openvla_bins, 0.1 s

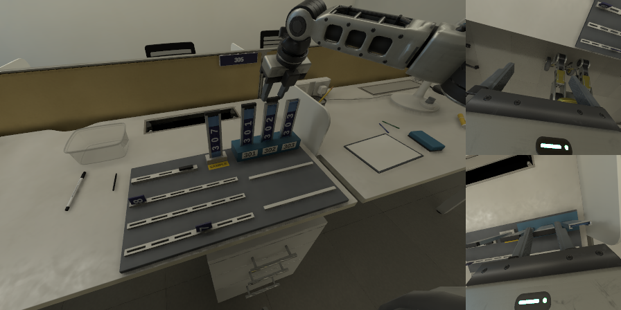R 119 -178 558, -12 42 90, 95 -21 23, 44. L -379 87 140, 0 74 67, 95 -21 23, 110. Base. Head -18 42. Camera 462, 0 -74 -67

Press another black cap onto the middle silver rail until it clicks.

128 129 128 128 128 128 78 128 128 128 128 128 128 255 128 128 128 128 128
